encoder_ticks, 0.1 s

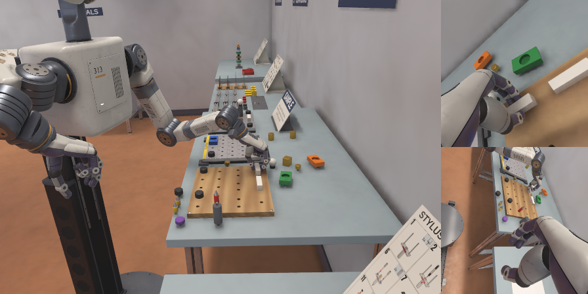R joints 62 113 -65 125 133 -67 -71, 295 -381 254, 0 1 -100, 26 97 0, 39, tips 15 20 124, 24 74 126, 6 74 125, -10 40 66, -22 39 59. L joints 11 17 -14 108 0 -83 33, 540 240 22, 0 0 -100, -96 -28 0, 13, tips 15 -33 124, 23 -61 125, 6 -61 125, -10 -41 58, -21 -40 53. Torso joints 791. Base. Camera 792 -872 589, -31 87 -39, 95 31 -5
2751,3338,1308,3475,3566,1283,1244,39,15,20,124,24,74,126,6,74,125,-10,40,66,-22,39,59,2172,2245,1886,3280,2047,1106,2424,13,15,-33,124,23,-61,125,6,-61,125,-10,-41,58,-21,-40,53,791,0,0,2048

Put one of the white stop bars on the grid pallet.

2751,3339,1308,3476,3566,1284,1244,40,15,19,124,23,74,126,7,74,125,-10,40,66,-21,40,59,2183,2256,1902,3314,2067,1064,2411,0,17,-52,117,23,-53,122,6,-53,121,-11,-42,56,-21,-41,51,791,0,0,2048
